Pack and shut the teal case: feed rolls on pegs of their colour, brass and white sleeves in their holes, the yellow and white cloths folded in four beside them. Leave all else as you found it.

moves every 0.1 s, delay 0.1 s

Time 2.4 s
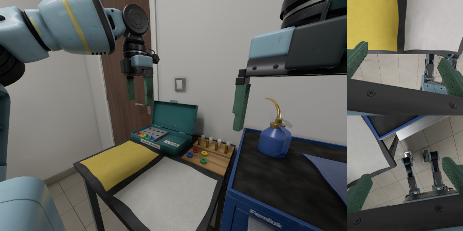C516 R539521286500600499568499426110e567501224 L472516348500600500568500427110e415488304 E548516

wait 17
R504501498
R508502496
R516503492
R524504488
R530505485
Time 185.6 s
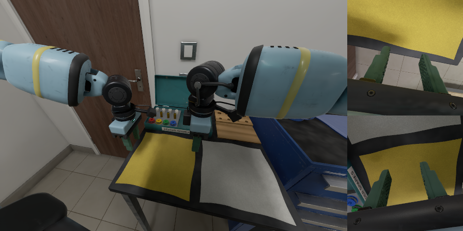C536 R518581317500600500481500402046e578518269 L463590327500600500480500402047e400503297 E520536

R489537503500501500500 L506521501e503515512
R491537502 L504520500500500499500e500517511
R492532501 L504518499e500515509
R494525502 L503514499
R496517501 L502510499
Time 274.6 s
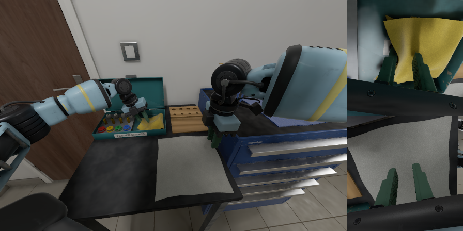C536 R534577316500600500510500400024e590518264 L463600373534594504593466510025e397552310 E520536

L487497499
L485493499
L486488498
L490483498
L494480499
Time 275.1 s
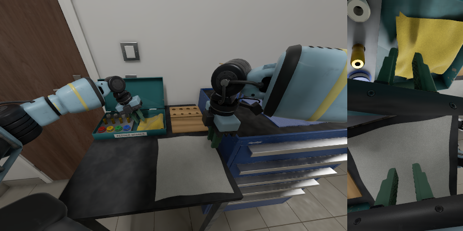C536 R534577316500600500510500400024e590518264 L456597372534594504593466510025e393551307 E520536

L497479498e498489499
L499480496
L502482492500504501500
L505485488500509502500
L507487486500511503500
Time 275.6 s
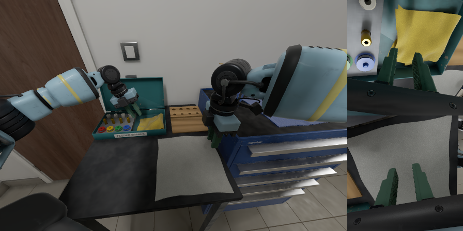C536 R534577316500600500510500400024e590518264 L455585369533594503594467506025e392546307 E520536

L507487485500510503500
L508487485500510502500
L508487485500510502500
L507489486500509502500
L506490489500507502500
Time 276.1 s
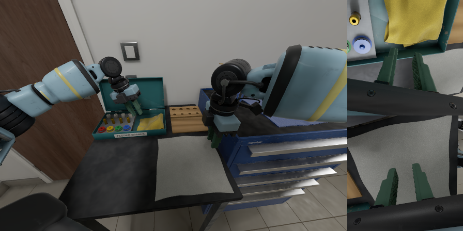C536 R534577316500600500510500400024e590518264 L459579362529596497595471489025e393544307 E520536

L504493492499505501500
L502496495499503501500
hold
hold
L500500500
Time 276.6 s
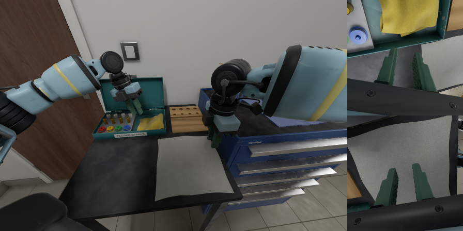C536 R534577316500600500510500400024e590518264 L461576359527596494594473482025e394543308 E520536

hold
L500500500500501500524
L501500500501502500500
L501501499501503500500
L502502498501506501500
L502503497502510502500
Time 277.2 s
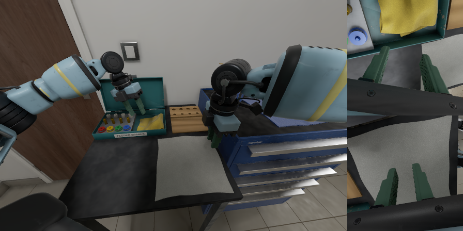C536 R534577316500600500510500400024e590518264 L461576358526596494593473477049e394543308 E520536

L503504497502513502500
L503505496502514502500
L503505496503514502500e502498501
L503504496503514502500
L503504496502514502500
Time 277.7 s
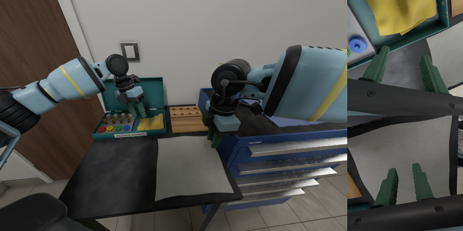C536 R534577316500600500510500400024e590518264 L463578356521598493585478452049e396542309 E520536

L503505496502514503500
L503505496503514503500
L503505496503515502500
L503505496503515502500
L503504497503514502500
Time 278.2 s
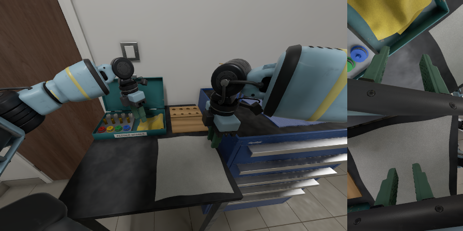C536 R534577316500600500510500400024e590518264 L464581354515599493572484432049e398543310 E520536

L504504497502514503500
L504505497502514503500
L503505496503514502500
L503504496503514502500e501497500
L503504497502514502500
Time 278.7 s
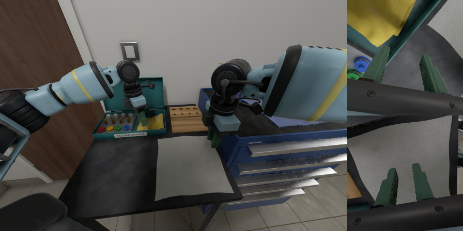C536 R534577316500600500510500400024e590518264 L466583352509599494552491415049e400544311 E520536

L504505497502515502500
L503506497503515503500
L503504497503514503500
L502504497502514502500
L502506497502514502500
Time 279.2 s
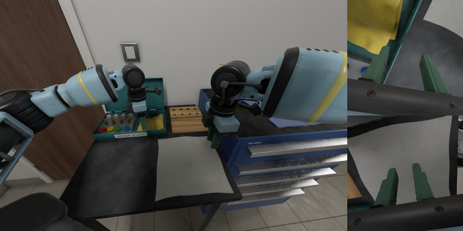C536 R534578317500600500510500400024e590518264 L468587351502600497524497403049e402545312 E520536

L503510497502512502500
L504515497502509501500
L502522498501505501500
L500526499
L500520499
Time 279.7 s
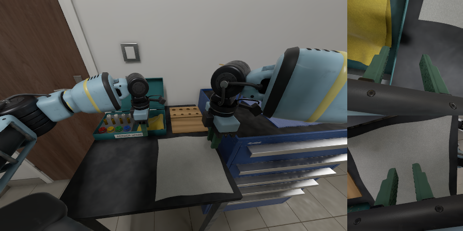C536 R534578317500600500510500400024e590518264 L469596350499600500511500401049e402549313 E520536

L500512499
L500505500
hold
hold
L500501500
L500502500
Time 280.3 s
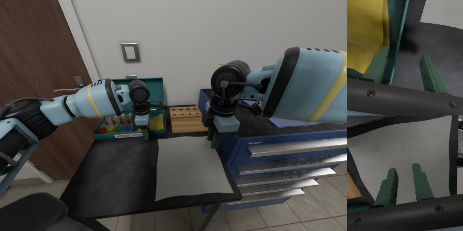C536 R534578317500600500510500400024e590518264 L469600350500600500511500401049e402550312 E520536

L500504500
L500505499
L500506499e499499500
L500505499
L500504500
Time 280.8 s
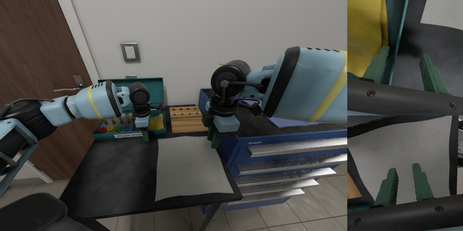C536 R534578316500600500510500401024e590518264 L469602349500600500511500401049e401550312 E520536

L501502500
hold
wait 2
L500501500
L500502500
L500502500
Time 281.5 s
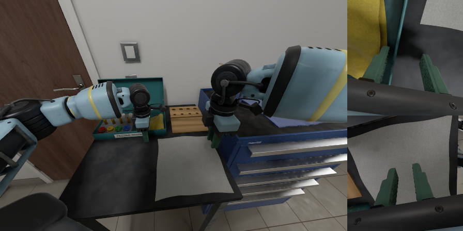C536 R534578316500600500510500400024e590518264 L469602349500600500511500401049e401550312 E520536

L500502500
L500503500
L500503500
L500503500
L500503500
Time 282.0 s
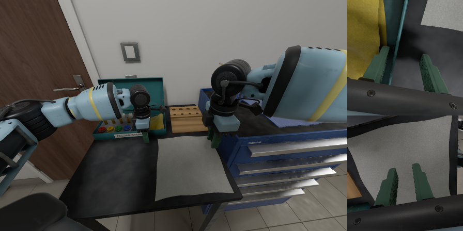C536 R534578316500600500510500400024e590518264 L469604349500600500511500401049e401551312 E520536

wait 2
L499503500
hold
L498502500
L496502499
L495502499
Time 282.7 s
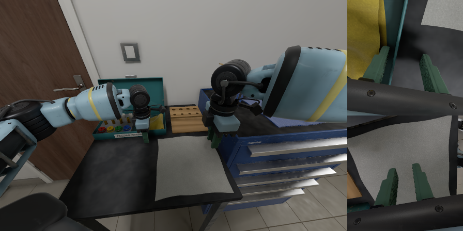C536 R534578316500600500510500400024e590518264 L469604349500600500511500401049e401551312 E520536

L494503499
L494503500
L493502500
L493503499
L494503499
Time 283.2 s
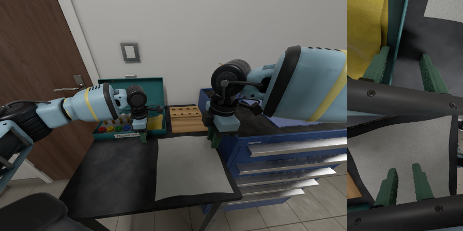C536 R534578316500600500510500400024e590518264 L466604349500600500511501401049e398551311 E520536

L494502499
L493502499
L493502499
L494503499
L494503499500500500500
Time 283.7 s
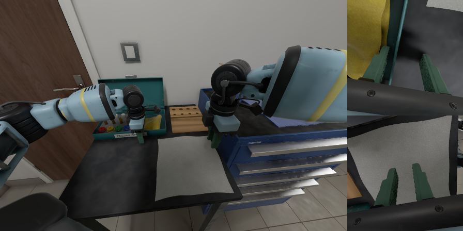C536 R534578316500600500510500400024e590518264 L463604348500600500511500401049e397551310 E520536

L494502499
L495502500499500500500
L497502500
L498503500
hold
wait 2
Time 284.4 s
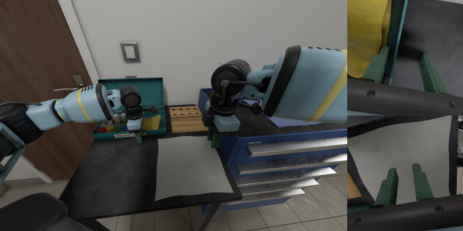C536 R534578316500600500510500400024e590518264 L462604348500600501510501401049e395551309 E520536

L498502500
L497502499
L496503499
L495503500
L494502500
L494502500
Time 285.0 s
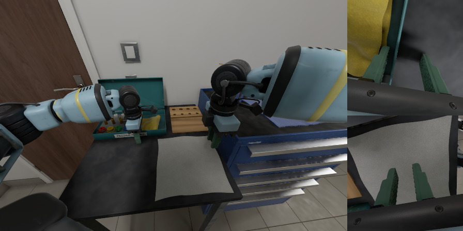C536 R534578316500600500510500400024e590518264 L460604348500600501510501401049e393551308 E520536

L494503499
L494503499
L494503499
L494502500
L494503500
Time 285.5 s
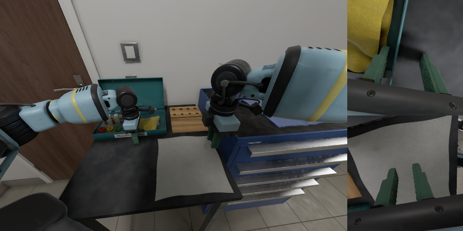C536 R534578316500600500510500400024e590518264 L457604348500600501510501401049e391551307 E520536

hold
L497503499
hold
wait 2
L499499500
L498497500
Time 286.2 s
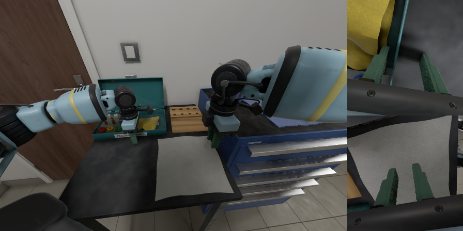C536 R534578316500600500510500400024e590518264 L456604348500600501510501401049e391551306 E520536

L499491500
L499484499
L500479498
L501478498
L505479496
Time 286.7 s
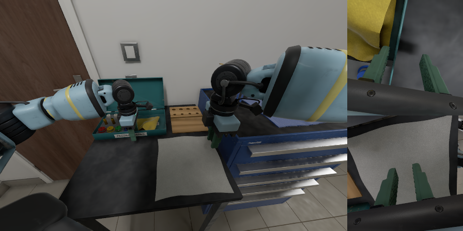C536 R534578316500600500510500400024e590518264 L456597348500600500510500401049e391549306 E520536

L509480494
L510482493
L509485494
L506490496
L504494498
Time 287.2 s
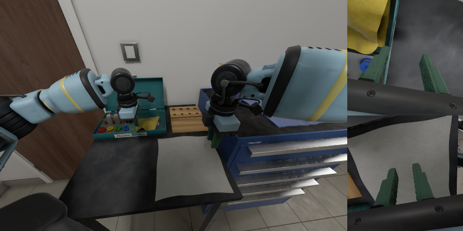C536 R534578316500600500510500400024e590518264 L460587344500600500510500401049e393546308 E520536

hold
hold
hold
R500502500500500500524 L502501498
R501504501 L506501495
